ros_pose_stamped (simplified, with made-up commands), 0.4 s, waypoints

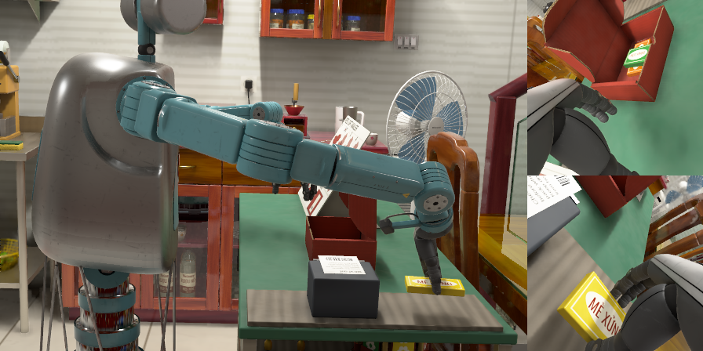R 586 -413 77, 23 -8 -97, 30 95 0, 55, tips 16 10 124, 21 80 125, 4 80 125. L 473 213 108, 0 0 -100, -63 78 0, 90, tips 15 6 124, 21 -100 125, 4 -99 125. Base. Camera -10 -1625 510, 21 96 -19, 98 -21 4
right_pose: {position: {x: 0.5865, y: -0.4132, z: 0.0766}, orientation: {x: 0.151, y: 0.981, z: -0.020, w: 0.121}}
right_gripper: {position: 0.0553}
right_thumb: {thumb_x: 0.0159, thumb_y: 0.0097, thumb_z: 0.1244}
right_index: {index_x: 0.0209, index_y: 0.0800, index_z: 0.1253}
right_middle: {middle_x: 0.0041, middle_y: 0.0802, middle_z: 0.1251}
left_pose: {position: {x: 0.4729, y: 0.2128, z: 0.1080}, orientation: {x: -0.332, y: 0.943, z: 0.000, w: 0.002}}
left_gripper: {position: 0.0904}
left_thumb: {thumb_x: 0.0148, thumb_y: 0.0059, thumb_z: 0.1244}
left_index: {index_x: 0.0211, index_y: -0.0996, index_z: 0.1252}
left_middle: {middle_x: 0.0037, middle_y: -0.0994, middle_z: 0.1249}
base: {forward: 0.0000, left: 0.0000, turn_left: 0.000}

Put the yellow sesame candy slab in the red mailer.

right_pose: {position: {x: 0.5581, y: -0.3714, z: 0.1266}, orientation: {x: 0.237, y: 0.964, z: -0.031, w: 0.119}}
right_gripper: {position: 0.0404}
right_thumb: {thumb_x: 0.0154, thumb_y: 0.0221, thumb_z: 0.1236}
right_index: {index_x: 0.0207, index_y: 0.0716, index_z: 0.1244}
right_middle: {middle_x: 0.0041, middle_y: 0.0749, middle_z: 0.1242}
left_pose: {position: {x: 0.4738, y: 0.2126, z: 0.1075}, orientation: {x: -0.332, y: 0.943, z: 0.000, w: 0.003}}
left_gripper: {position: 0.0906}
left_thumb: {thumb_x: 0.0149, thumb_y: 0.0060, thumb_z: 0.1244}
left_middle: {middle_x: 0.0037, middle_y: -0.0996, middle_z: 0.1249}
base: {forward: -0.0005, left: 0.0004, turn_left: 0.000}
